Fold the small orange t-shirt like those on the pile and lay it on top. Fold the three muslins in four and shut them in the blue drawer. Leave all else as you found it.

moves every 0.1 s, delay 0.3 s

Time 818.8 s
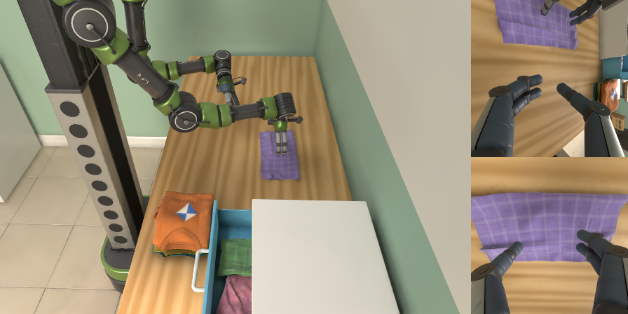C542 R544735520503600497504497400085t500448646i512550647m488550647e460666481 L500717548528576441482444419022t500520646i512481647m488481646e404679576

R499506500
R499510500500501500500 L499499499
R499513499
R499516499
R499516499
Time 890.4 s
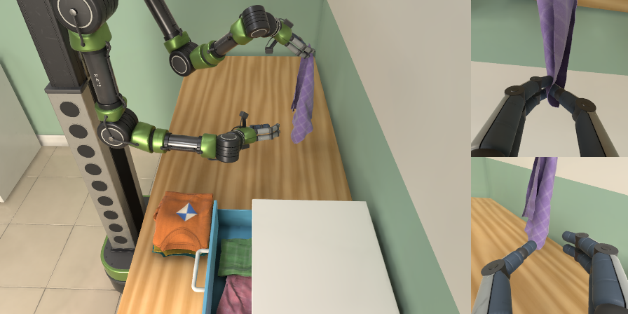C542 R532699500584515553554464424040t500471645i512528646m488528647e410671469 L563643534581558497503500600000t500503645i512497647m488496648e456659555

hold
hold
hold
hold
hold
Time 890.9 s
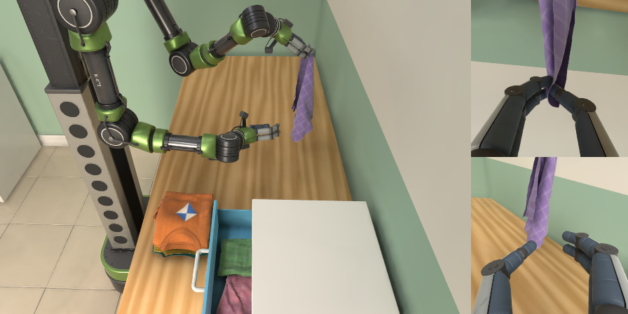C542 R532699500584515553554464424040t500471645i512528646m488528647e410671469 L563643534581558497503500600000t500503645i512497647m488496648e456659555

hold
hold
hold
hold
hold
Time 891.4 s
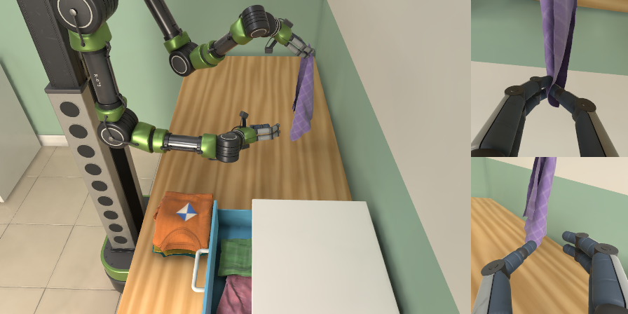C542 R532699500584515553554464424040t500471645i512528646m488528647e410671469 L563643534581558497503500600000t500503645i512497647m488496648e456659555

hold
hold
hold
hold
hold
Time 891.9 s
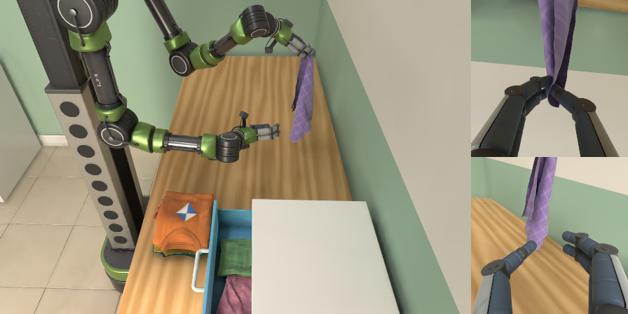C542 R532699500584515553554464424040t500471645i512528646m488528647e410671469 L563643534581558497503500600000t500503645i512497647m488496648e456659555

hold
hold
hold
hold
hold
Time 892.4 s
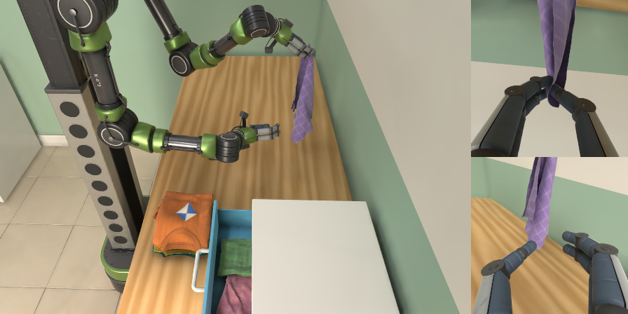C542 R532699500584515553554464424040t500471645i512528646m488528647e410671469 L563643534581558497503500600000t500503645i512497647m488496648e456659555

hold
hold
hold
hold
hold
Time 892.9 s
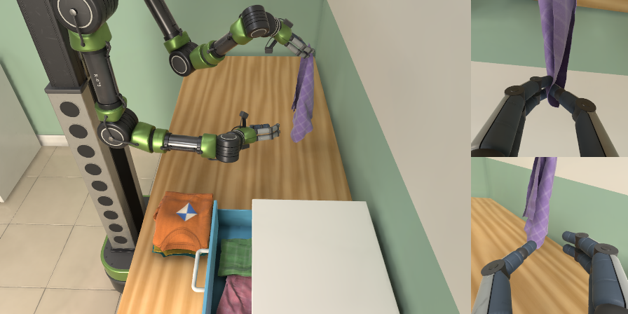C542 R532699500584515553554464424040t500471645i512528646m488528647e410671469 L563643534581558497503500600000t500503645i512497647m488496648e456659555

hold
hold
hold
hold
R500499503501500500500 L499499501500501500500
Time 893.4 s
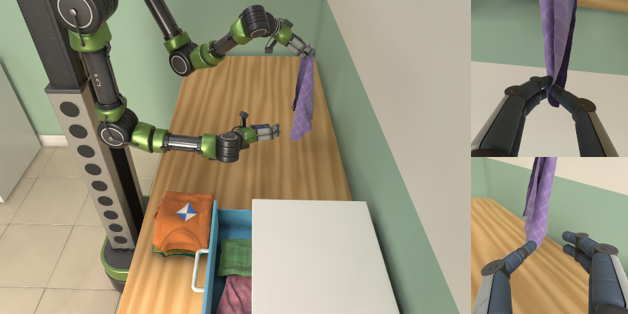C542 R532699500584515553554464424040t500471645i512528646m488528647e410671469 L563643534581558497503500600000t500503645i512497647m488496648e456659555

R502499506502500500500 L499498501500503500500
R504498512505500499500 L499496500500506500500
R507498517508499499500 L498495499500509500500
R509497522510499499500 L498493498500511500500
R512496526512500499500 L498492497500513500500
R512496528513500498500 L499491497500514499500
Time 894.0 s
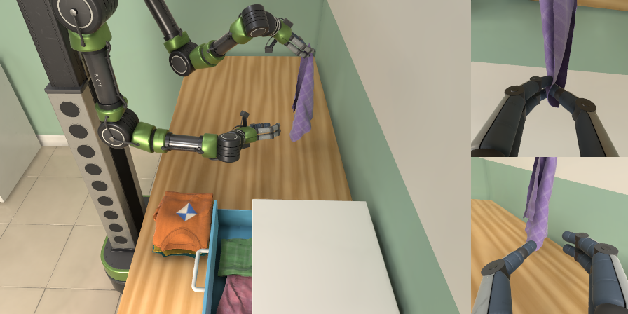C542 R533698502584513553554466423040t500471645i512528646m488528647e411671469 L563643534581558495506500600000t500503645i512497647m488496648e456660556

R512496529514500498500 L499492497500514499500
R513495529514500498500 L499492497500514499500
R513496529513500499500 L499492497500514500500
R513496529513500499500 L499491497500515500500
R512496529513500499500 L499492497500515500500
